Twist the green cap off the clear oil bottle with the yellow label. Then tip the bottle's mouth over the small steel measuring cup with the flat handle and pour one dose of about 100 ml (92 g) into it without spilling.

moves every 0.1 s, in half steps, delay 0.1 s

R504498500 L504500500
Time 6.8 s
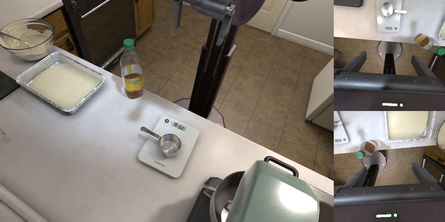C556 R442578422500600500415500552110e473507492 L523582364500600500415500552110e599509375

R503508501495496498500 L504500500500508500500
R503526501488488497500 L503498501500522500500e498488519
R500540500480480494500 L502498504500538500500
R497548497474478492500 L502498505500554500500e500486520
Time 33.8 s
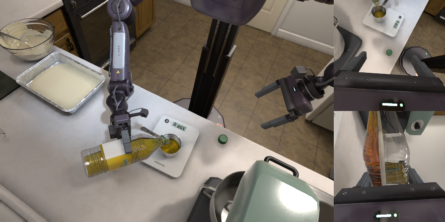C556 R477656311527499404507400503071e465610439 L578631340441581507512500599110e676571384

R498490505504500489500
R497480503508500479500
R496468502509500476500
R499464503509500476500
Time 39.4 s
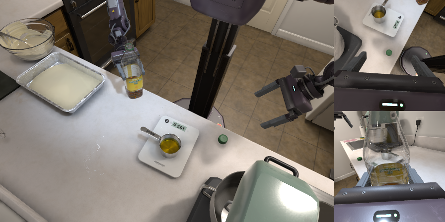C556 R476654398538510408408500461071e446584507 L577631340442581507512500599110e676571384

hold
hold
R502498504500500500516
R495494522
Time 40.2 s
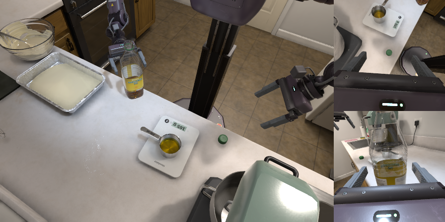C556 R472652408538510408408500462110e448579512 L578631340442581507512500599110e676572384

R466470584492500497500
R473470570492500497500
R480474553492500497500
R489484529
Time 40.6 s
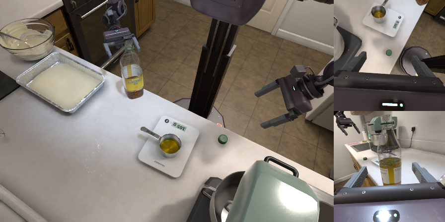C556 R465646425538505408408500462110e450571518 L577631341442581507512500599110e676571384

hold
R501498502
R503498501
hold
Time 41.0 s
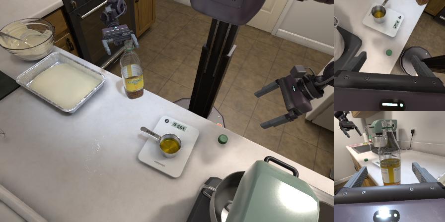C556 R464645427538503408408500462110e451570519 L577631340442581507512500599110e676571384

hold
hold
hold
hold
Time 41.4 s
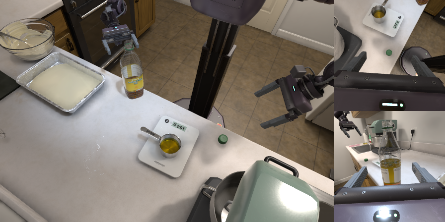C556 R464645427538503408408500462110e451570519 L577631340442581507512500599110e676571384

hold
hold
hold
hold
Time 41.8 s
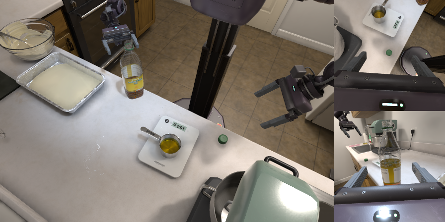C556 R464645427538503408408500462110e451570519 L577631340442581507512500599110e676571384

hold
hold
hold
hold
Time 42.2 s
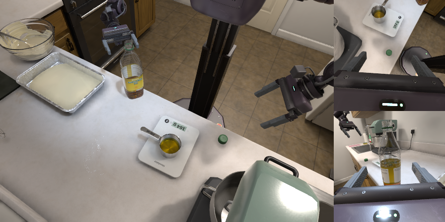C556 R464645427538503408408500462110e451570519 L577631340442581507512500599110e676571384

hold
hold
hold
hold
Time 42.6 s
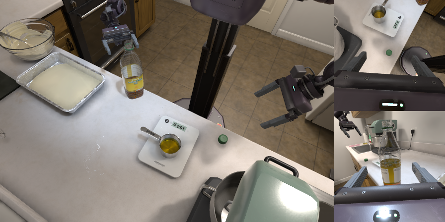C556 R464645427538503408408500462110e451570519 L577631340442581507512500599110e676571384

done
